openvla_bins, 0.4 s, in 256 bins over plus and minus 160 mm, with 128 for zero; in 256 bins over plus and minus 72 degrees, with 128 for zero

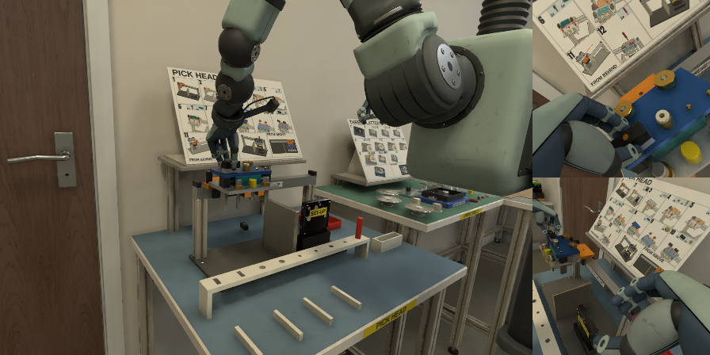R 312 -167 883, -28 90 -35, -91 -13 39, 35, tips 12 15 104, 20 63 105, 5 64 105, -9 34 55. L -83 -29 694, 14 92 36, 62 20 -76, 9, tips 14 -29 104, 18 -50 105, 4 -51 104, -8 -36 47. Base. Camera 401, 5 -98 -21

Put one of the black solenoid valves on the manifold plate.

128 128 128 128 128 128 112 128 128 128 128 128 128 128 128 128 128 128 128 127 132 128 127 128 128 0 128 127 127 128 128 128 128 127 129 128 128 128 128 128 128
